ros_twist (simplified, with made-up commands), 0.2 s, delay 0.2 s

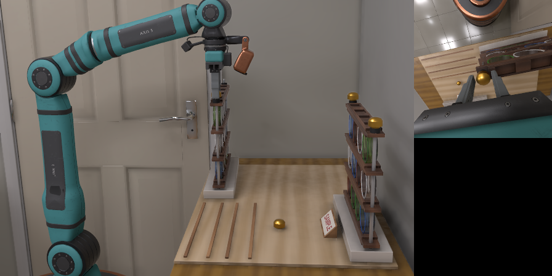R 565 35 325, 0 -1 -100, -23 97 0, 37. Camera 1047 -1423 560, -32 92 -23, 95 33 -3

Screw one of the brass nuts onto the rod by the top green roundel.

twist: {linear: {x: -0.001, y: 0.003, z: -0.001}, angular: {x: 0.01, y: 0.05, z: 1.95}}
gripper: {position: 0.037}
